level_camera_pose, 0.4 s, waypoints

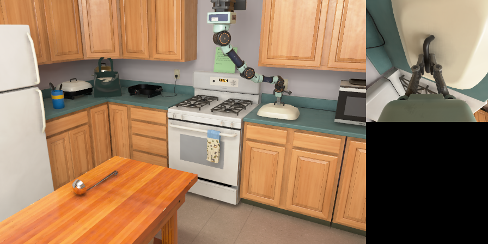R 858 629 2567, 21 89 39, -42 45 -79, 11. Base. Camera 1661, 0 30 95, 100 0 0
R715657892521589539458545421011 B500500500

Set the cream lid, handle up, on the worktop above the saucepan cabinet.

R714660892521590539458544421000
